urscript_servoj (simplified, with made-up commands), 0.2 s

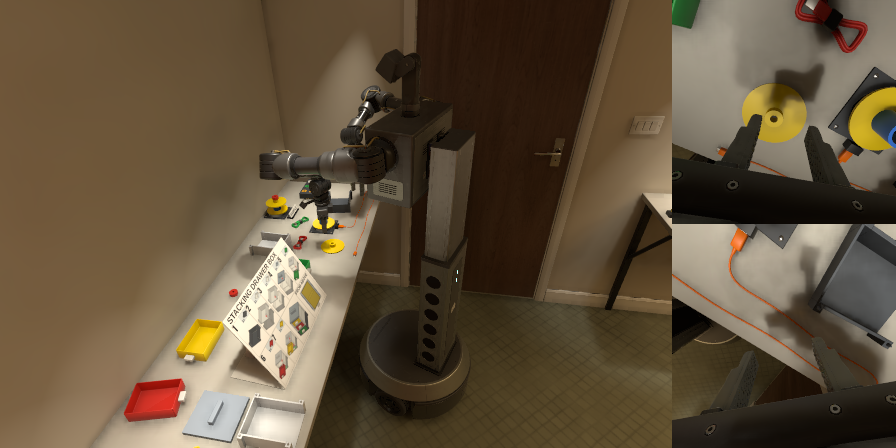R joints 92 25 -120 120 -63 -13 113, 409 -188 143, 0 0 -100, 93 -36 0, 60. L joints 84 13 -115 112 -67 -15 -137, 403 109 106, 0 0 -100, 60 -80 0, 48. Torso joints 852. Base. Camera -529 1244 1068, 51 -67 -54, -82 -56 -8
right: servoj([1.6092, 0.4349, -2.0954, 2.1011, -1.1026, -0.2212, 1.9770])
right: rq_move(116)
left: servoj([1.4644, 0.2311, -2.0108, 1.9472, -1.1737, -0.2645, -2.3871])
left: rq_move(144)
set_torso([0.852])
set_base([0.000, 0.000, 0.0000])

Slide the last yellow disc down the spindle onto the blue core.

right: servoj([1.6095, 0.4517, -2.0998, 2.1178, -1.1067, -0.2263, 1.9759])
left: servoj([1.4157, 0.2040, -2.0424, 1.9886, -1.1652, -0.3401, -2.4181])
set_base([0.000, 0.000, -0.0001])
